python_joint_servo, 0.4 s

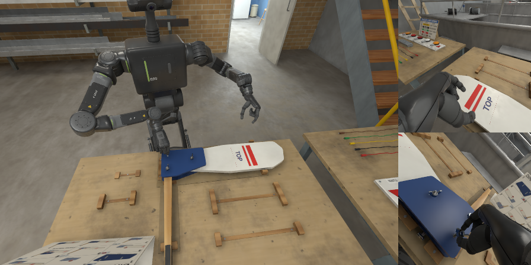R joints 64 31 -109 128 15 -88 103, 309 -60 92, 0 0 -100, 100 9 0, 7, tips 15 30 125, 16 60 126, 7 44 68, -10 41 60, -21 40 55. L joints -41 43 41 132 51 -55 59, 327 412 214, 37 -46 -81, -77 -64 1, 32, tips 15 -14 124, 15 -79 125, 6 -44 75, -10 -41 66, -21 -39 60. Torso joints 364. Base. Camera 968 -92 863, -68 23 -70, 32 95 0
right.servo_j([1.110, 0.543, -1.904, 2.242, 0.261, -1.539, 1.798])
right.gripper.move(0.007)
right.move_thumb(0.015, 0.030, 0.125)
right.move_index(0.016, 0.060, 0.126)
right.move_middle(0.007, 0.044, 0.068)
right.move_ring(-0.010, 0.041, 0.060)
right.move_little(-0.021, 0.040, 0.055)
left.servo_j([-0.709, 0.751, 0.707, 2.298, 0.890, -0.968, 1.033])
left.gripper.move(0.032)
left.move_thumb(0.015, -0.014, 0.124)
left.move_index(0.015, -0.079, 0.125)
left.move_middle(0.006, -0.044, 0.075)
left.move_ring(-0.010, -0.041, 0.066)
left.move_little(-0.021, -0.039, 0.060)
torso.move(0.364)
base.move(0.000, 0.000, 0.000)

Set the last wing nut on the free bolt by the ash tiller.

right.servo_j([1.089, 0.539, -1.913, 2.214, 0.236, -1.519, 1.800])
right.gripper.move(0.000)
right.move_thumb(0.016, 0.036, 0.124)
right.move_index(0.016, 0.055, 0.125)
left.move_thumb(0.016, -0.014, 0.124)
